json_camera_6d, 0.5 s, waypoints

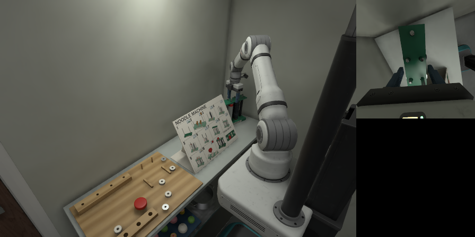R 371 -133 1377, 4 85 53, 50 44 -75, 64. Base. Camera 810, -4 -85 -53
{"arm": {"position": [0.371, -0.133, 1.377], "rotation": [0.862, -0.299, 0.409, 0.504, 0.436, -0.745], "gripper": 0.064}, "base": [0.000, 0.000, 0.000]}

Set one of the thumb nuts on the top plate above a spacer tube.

{"arm": {"position": [0.344, -0.189, 1.317], "rotation": [0.849, -0.310, 0.428, 0.527, 0.428, -0.734], "gripper": 0.064}, "base": [0.000, 0.000, 0.000]}
